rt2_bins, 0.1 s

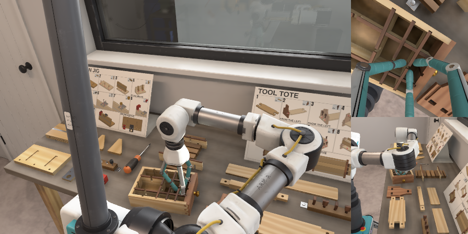R 402 0 51, 0 0 -100, 19 -98 0, 16, tips 0 -14 200, 12 7 200, -12 7 199. Base. Camera -216 -365 831, 73 41 -55, 44 -89 -9

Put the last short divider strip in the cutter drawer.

0 140 132 136 128 128 108 227 128 128 128 128 128 128 128 128 128 128 128 128
